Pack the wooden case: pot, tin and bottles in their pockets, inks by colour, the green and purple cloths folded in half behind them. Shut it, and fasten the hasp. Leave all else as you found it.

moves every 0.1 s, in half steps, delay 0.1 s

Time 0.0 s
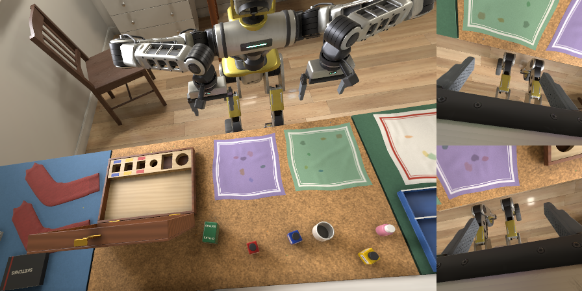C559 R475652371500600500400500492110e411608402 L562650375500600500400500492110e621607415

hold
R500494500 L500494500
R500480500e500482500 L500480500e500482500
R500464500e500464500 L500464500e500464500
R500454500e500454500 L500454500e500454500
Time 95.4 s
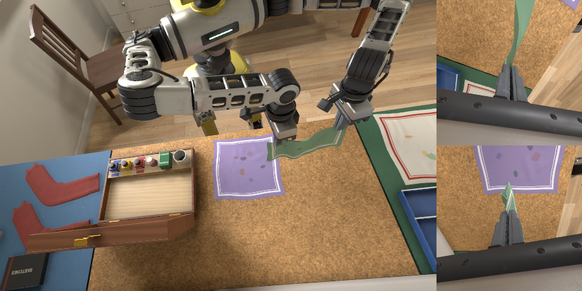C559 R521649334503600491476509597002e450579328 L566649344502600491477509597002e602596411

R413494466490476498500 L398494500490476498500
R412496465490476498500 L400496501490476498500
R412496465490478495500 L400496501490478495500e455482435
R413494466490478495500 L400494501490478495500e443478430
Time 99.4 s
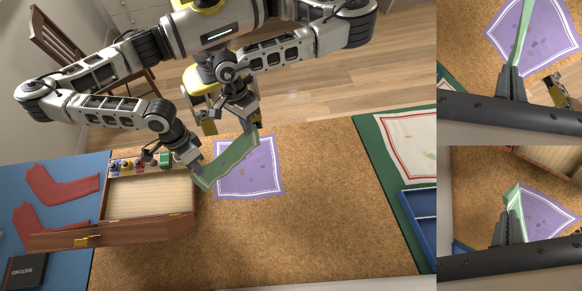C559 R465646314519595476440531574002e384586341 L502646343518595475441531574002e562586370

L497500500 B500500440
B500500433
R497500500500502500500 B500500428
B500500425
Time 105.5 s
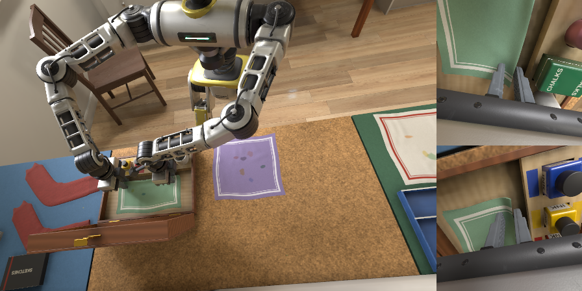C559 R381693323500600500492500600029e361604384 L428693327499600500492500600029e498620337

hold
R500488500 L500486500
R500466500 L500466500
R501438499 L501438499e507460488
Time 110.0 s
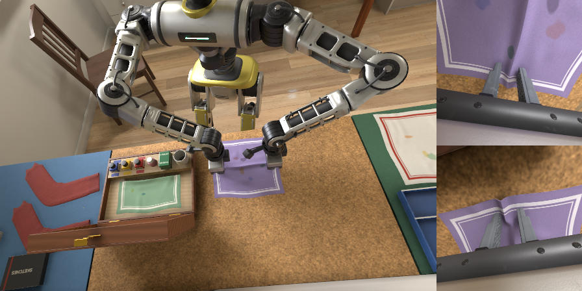C559 R474697336500600500495500600019e413608355 L521697338500600500496500600022e585613356

R493508498501500501493 L496508501501500501490
L494508500
R490508498501500501493 L494508500501500501493
R490508498499500501493 L494508500500500503493
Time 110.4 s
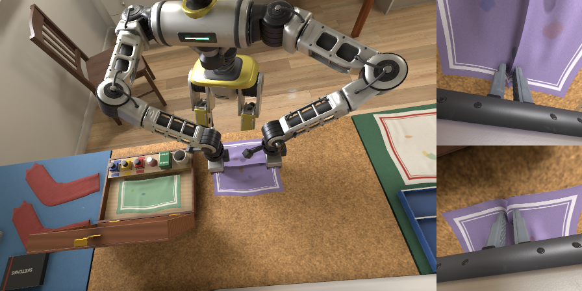C559 R474697336500600500495500600004e413608355 L521697338499600500496500600004e584613356

L494508500
R490508501
L494508500501500501500
hold
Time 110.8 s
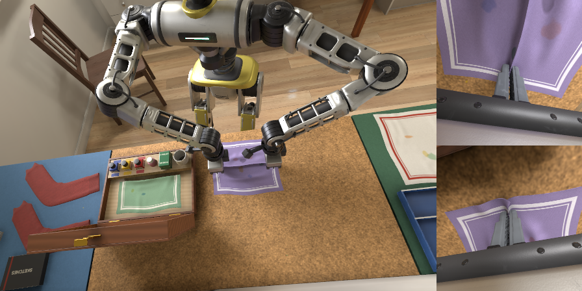C559 R474697336501600499495501600003e413608355 L521697338500600500496500600004e584613356

hold
R492486500 L494486500
R492460500 L494460500
R497428500501500501495 L500430500500500500495
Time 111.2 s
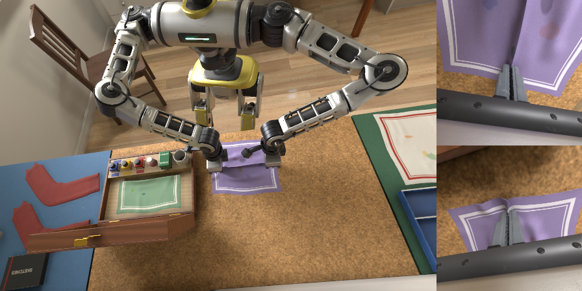C559 R473695336500600500495500600003e412607355 L520695338499600500496500600003e584613356

R500410500e487438504 L503410500
R500404500 L503402500
R500402500 L500402500500500500500
R496402498e493468504 L497402500e507466507
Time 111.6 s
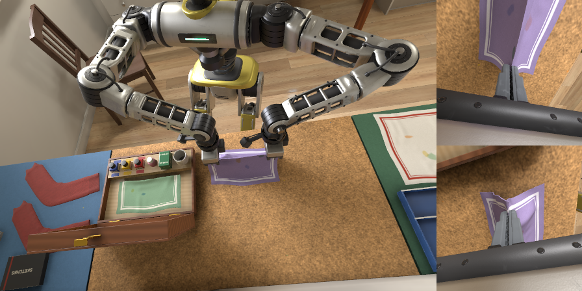C559 R473676336500600500495500600002e409596356 L520676338499600500496500600002e588607359

R487404495500500500500e477448513 L490404498500500500500e497466497
R466414490496500498500 L469414491497500500500e480466475
R443428483494500500500 L445426483496500498500e456472448
R420454476494500500500 L421450478493498498500e436472431
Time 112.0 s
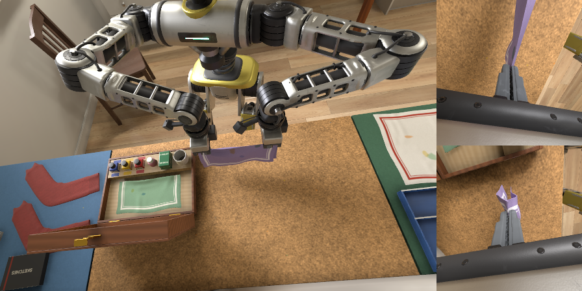C559 R468656335500600498495502600002e403584359 L515656337498600498495502600002e587600358

R406476470492500500500 L406476473492498500500
R398492470490500501500 L399492471489500500500
R395500467490498501500 L398498470489500500500
R395502467490498501500 L396500468489498500500
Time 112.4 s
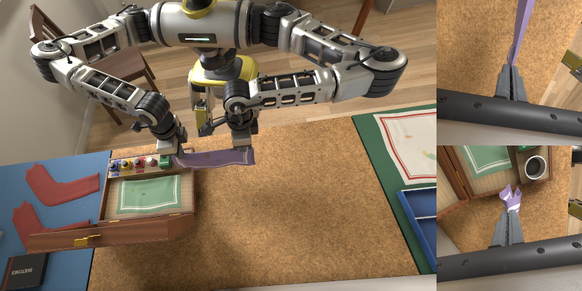C559 R447651328501600492495508599002e387581366 L495650331500600491495509600002e570595343

R396502468490500501500 L396500468489498500500
R396502468490500501500e439506546 L396502468489498500500
R396502468489500500500e445506546 L398502470490498501500
R398500467487500501500 L398502470489500500500
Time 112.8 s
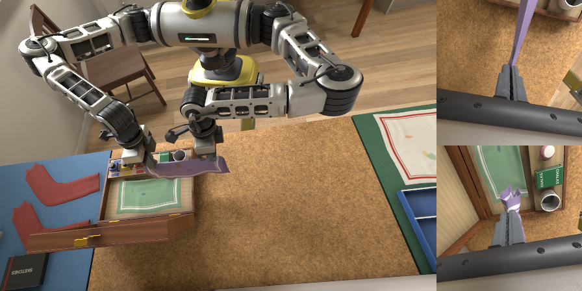C559 R425651321501599484494516599002e372583376 L472650324500599484494516598002e547593332

R396500468489500502500 L396502468489500500500
R396500468490498501500 L396502468487498501500e395494500
R398500467489498500500 L396500468487498501500
R400502470489500500500 L400500470489500500500
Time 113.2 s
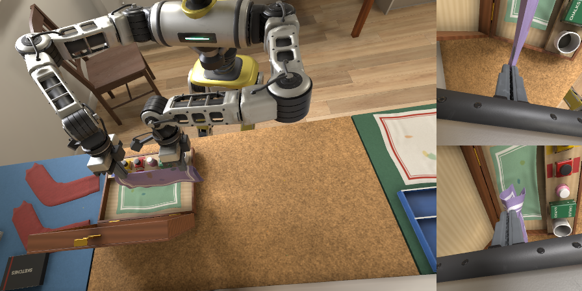C559 R402651314501597476493524597002e362586385 L450650318501597476493524597002e524592330

R408500472492500500500 L408502472489500500500
R427500478493500501500 L429502477
R452500484493500501500 L454500483493500501500
R476500492 L476500489
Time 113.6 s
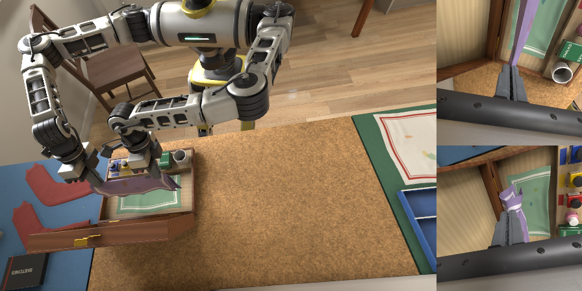C559 R384651309502595470493530595002e357590391 L432650313501596471492529595002e504593334

R492498497
hold
hold
hold
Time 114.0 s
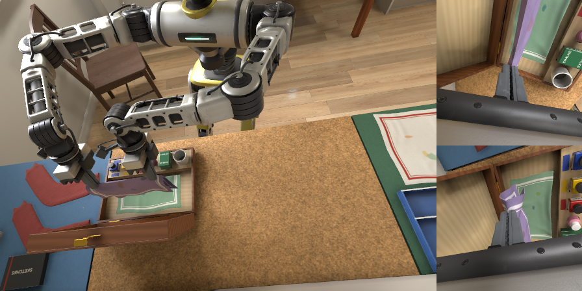C559 R383651308502595469493531595002e356591392 L430650312501595469493531595002e501594335

hold
hold
hold
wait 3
R501512483 L502512482
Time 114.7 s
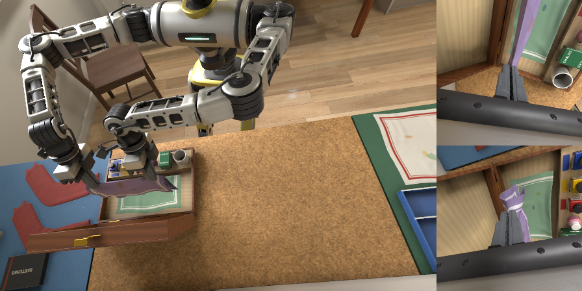C559 R383651308502595469493531595002e356591392 L430650312501595469493531595002e502594335

R504524463 L505528462500500497500
R507538444e531510451 L506544442
R506546437 L505552435
R501554458500500500500 L506558456499498499500
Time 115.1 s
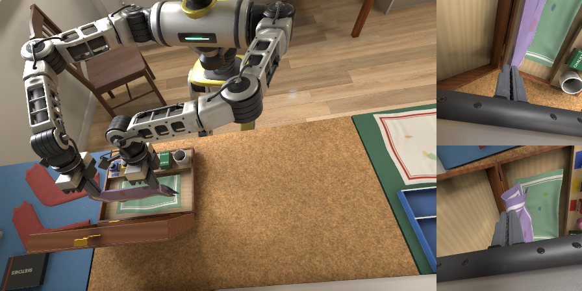C559 R383656301502595470493530595002e360592386 L431655305502595470493530595002e501597334

R500558489 L502560487501500499500
R497550520503500500500 L497550520504500499500e497522503
R496542542508500500500 L497542541507500502500e501512499
R496540548513500502500 L498540548511500500500
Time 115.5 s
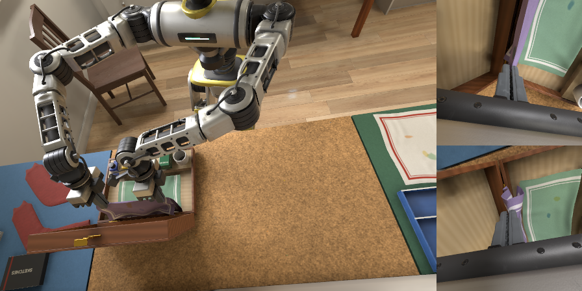C559 R384667297502596471493529595002e363598381 L431668301503596471493529595002e499604335

R496542548516500502500 L497544547516500502500
R496546545518500502500 L497546547518500502500
R496546545518500502500 L499546545520500501500
R497546547518500502500 L499546545518500499500
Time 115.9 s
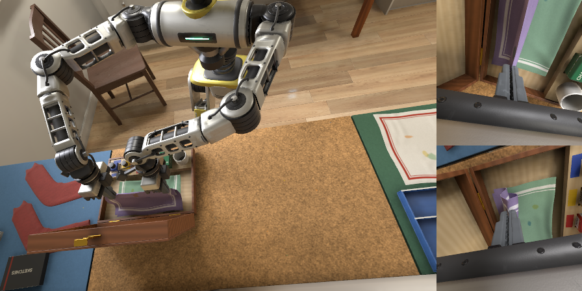C559 R383677308501598482492518598002e361600383 L430677311501598481492519598002e499609335

R496546545518500502500 L496546545517500501500
R496542542517500501500 L496542542516500502500
R497538538514500500500 L497538538514500500500
R497532535510500502500 L499532534511500500500
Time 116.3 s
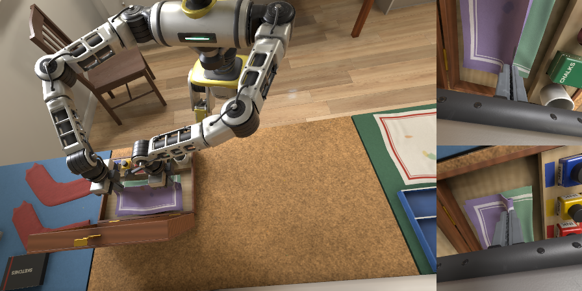C559 R382686317500600495492505600002e361603383 L430687321501600494492506600002e499616336

R496526528506500500500 L499526528
R498514516503500500500 L498514516503500500500
L500504506
hold
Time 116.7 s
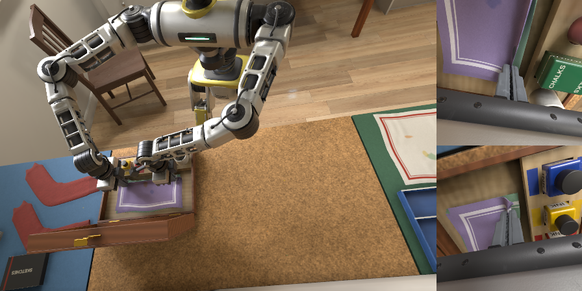C559 R382692323500600500492500600002e360605385 L429692327501600499492501600002e498620337

hold
hold
hold
L501500499
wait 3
R500500500501500499527 L501500499500500500527
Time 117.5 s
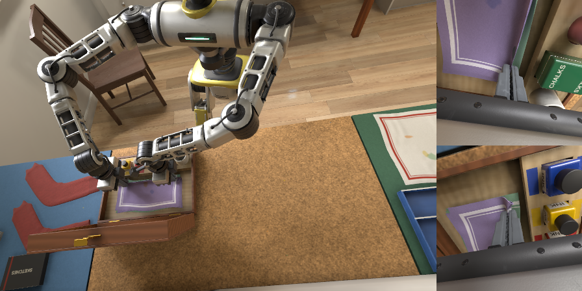C559 R382692323500600500492500600002e360605385 L429692326501600500492500600002e498620337

hold
R500500500500500500500
hold
R500488500 L499488501
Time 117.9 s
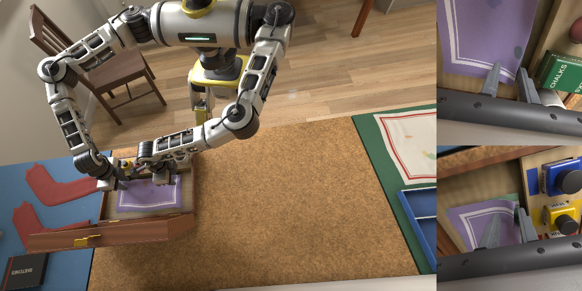C559 R382692323500600500492500600029e360606385 L430692326501600500492500600029e499620337

R500466500e497478503 L499466501e500494497
R500440500 L500440500e509460489
R500416500 L503416500
R502404496500496503500 L517408503500500500503
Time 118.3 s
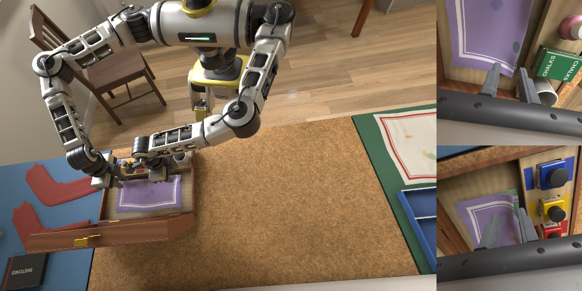C559 R382683323500600500492500600029e359602386 L430683326500600500492501600029e499616336

R505404487500488508500e506450500 L544418508
R509424480500482514503 L572448509501500499504
R512448475498476518500 L593478514
R512464472497472520500 L604500517500500500504
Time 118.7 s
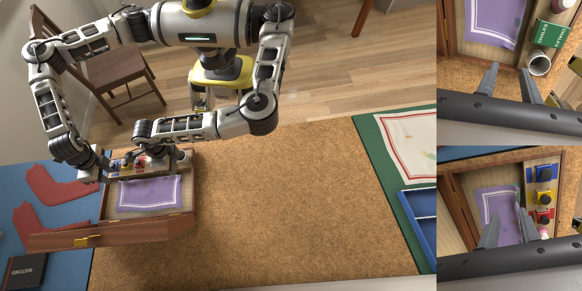C559 R383664320492600499482500598032e360592386 L441668328501600500492500600036e510606331

R512468469495470521500 L607506518e606494491
R514470468492470521500 L608508519501500499504e606494499
R514470468491470520500 L610508518e606498508
R514470468491470520503 L607508518501500499504e604496515
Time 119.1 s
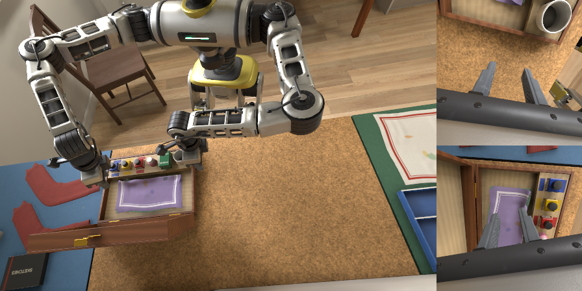C559 R386657313478597491461500592032e365587381 L464668332500600499492501600044e533605329

R514468468491470520500 L603508516
R515468467490470518500 L587506514
R515466467487470518500 L565502511
R515468467485470517503 L539504507
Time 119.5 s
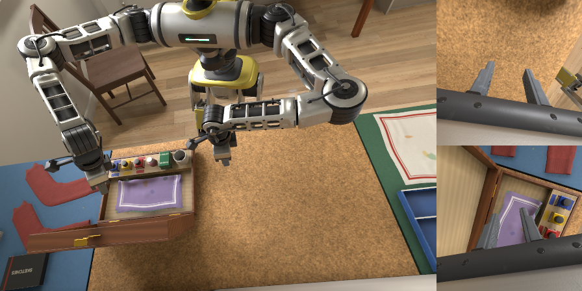C559 R389650306468592477441500581035e369584379 L484669335500600499492501600048e554605334

R515468467485472517500
R517468465485472514500 L503502500501498499503
R517468465485470514500
R519466465483470514503 L499500501500500500500
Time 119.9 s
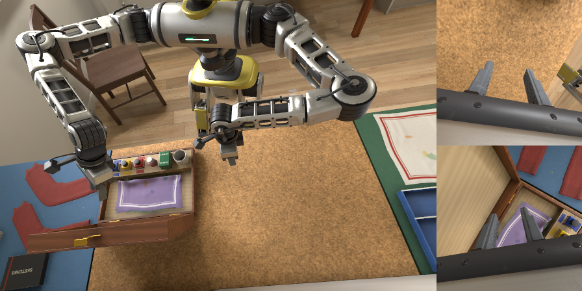C559 R392643299465585460425500566038e371581378 L488670336501600500492500600051e559605336

R521466467481470512500
R519466465483470511500e498484507 L500500500
R518466467481470509500
R521466467480470511500
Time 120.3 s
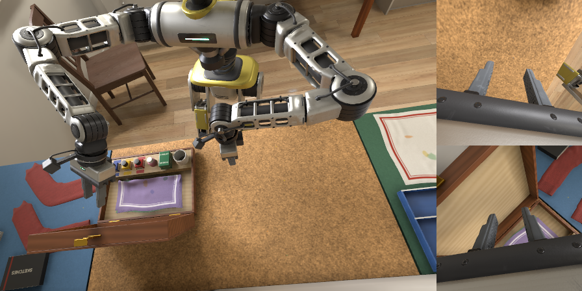C559 R397635291469575442412500547041e371578379 L488670336500600500492500600051e559605336

R521468467480470508500
R522466465479470506504
R521466467479470506500
R522466468480470505500
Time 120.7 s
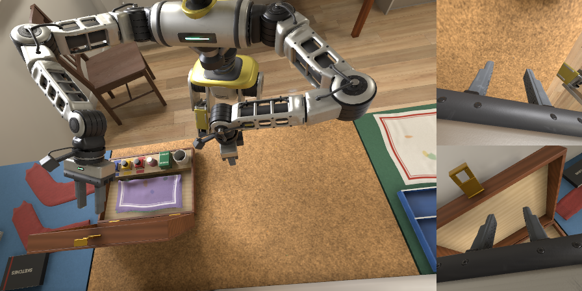C559 R402628284480563425403500526045e370578381 L488670336500600500492500600051e559604336

R522466468480472502500
R522466468479472501500
R522466471479472501500
R521472475482476501503
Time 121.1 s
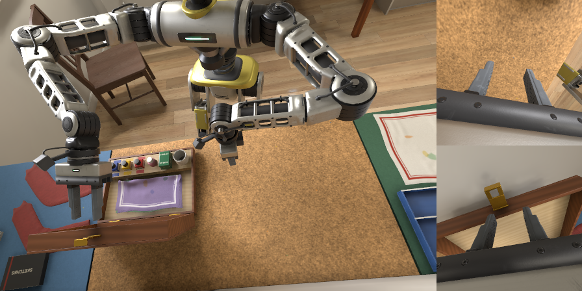C559 R407621277496550414400500504045e367579382 L488670336500600500492500600051e559604336

R515480481486482500500
R509488489492488500500
R503494497
R500498500
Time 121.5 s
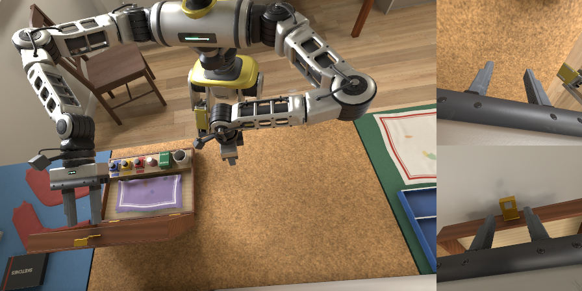C559 R409617274507543410400499492048e366581382 L488670336500600500492500600051e559604336

hold
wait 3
R502506487
R504512475
R503516465
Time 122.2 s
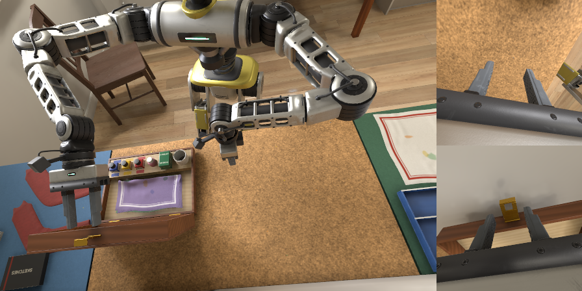C559 R410617272507542410400500492048e367581382 L488670336500600500492500600051e559604336

R503518462500500497497
R502514468
R502512476
R502506487
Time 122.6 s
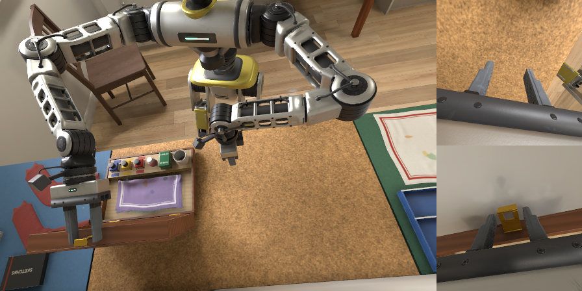C559 R410621264507543410400501492045e371584376 L488670336501600500492500600051e559604336

hold
hold
R500500500500500500497
hold
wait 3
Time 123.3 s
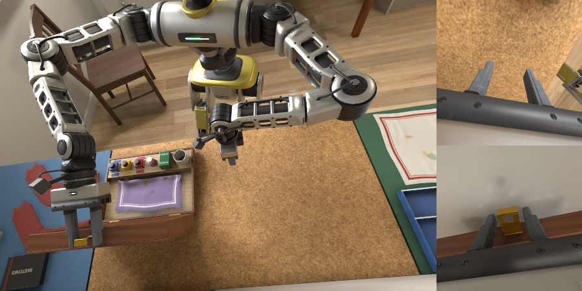C559 R410621263507542410400501492045e372585375 L488670336500600500492500600051e559604336

R500500500500500500497
hold
R500500500500500500497
hold
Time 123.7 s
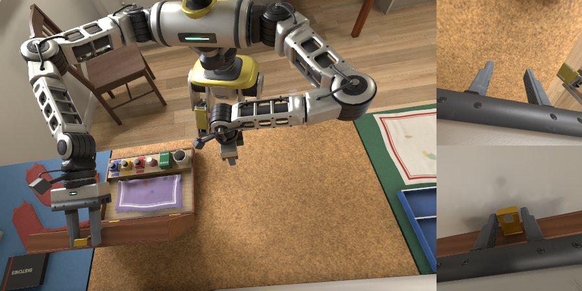C559 R410621263507542410400501492039e372585375 L488670336500600500492500600051e559604336

R500500500500500500497
hold
R500500500500500500497
hold
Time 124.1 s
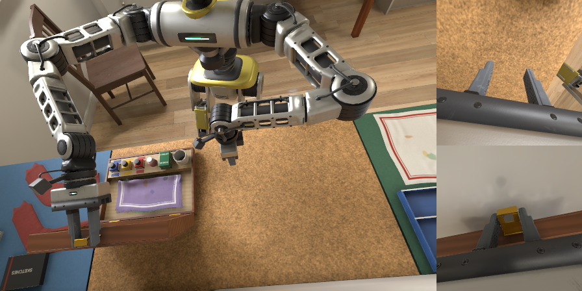C559 R410621263507542410400501492033e372585375 L488670336500600500492500600051e559604336

R500500500500500500497
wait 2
R500498503
R498494521506500500500
R497488544513500502500
R497486558516500502500e485458533
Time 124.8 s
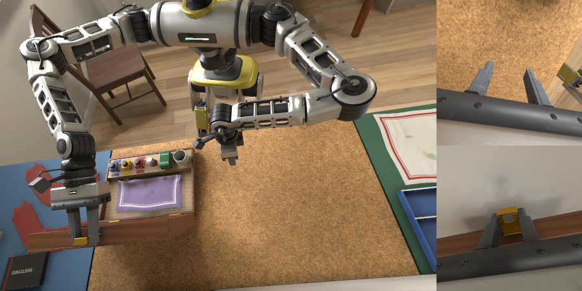C559 R410621265507544410400501492030e371583376 L488670336500600500492500600051e559604336

R495488559517500501500
R495490556517500501500
R497492552514500500500
R497492547513500502500
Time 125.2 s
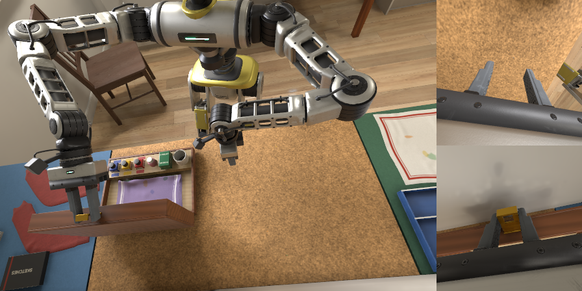C559 R409619277507555417400500492030e368576384 L488670336500600500492500600051e559604336

R497494544514502500500
R497496549514502500500
R495498556514500500500
R497500555514500500500
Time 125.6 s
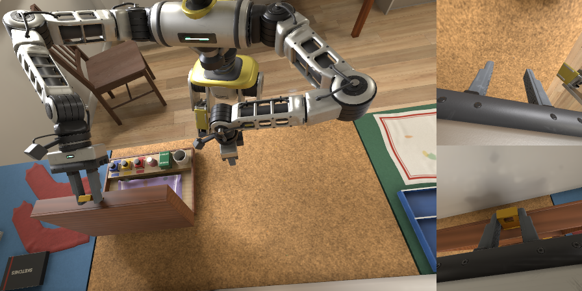C559 R408618288506563423400500493030e365572389 L488670336500600500492500600051e559604336

R497502547514500500500
R497504547514500500500e492488524
R497508552517500501500
R497510555518500499500
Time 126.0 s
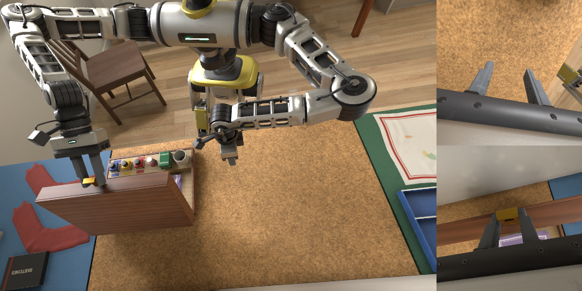C559 R408619298506570429400500492030e362571395 L488670336500600500492500600051e559604336

R497512555517500501500
R497514549516500502500
R497516544514500500500
R497520547516500499500
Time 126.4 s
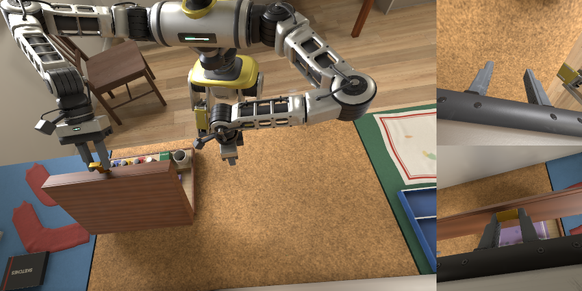C559 R407621310505578438400500492030e360570400 L488670336500600500492500600051e559604336

R497524552517500501500
R497526552518500502500e494498517
R499524545517500501500
R497526541516500499500
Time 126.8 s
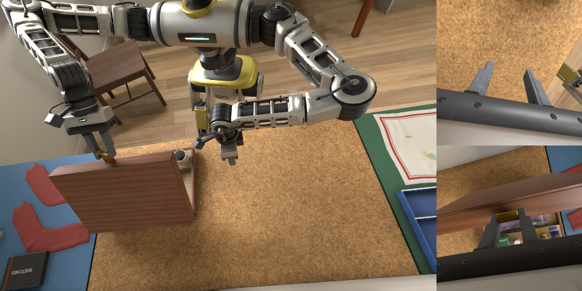C559 R406625321504584446400500492030e357571405 L488670336500600500492500600051e559604336

R497528541514500500500
R497532544517500501500
R497534547520500501500
R497534541517500501500
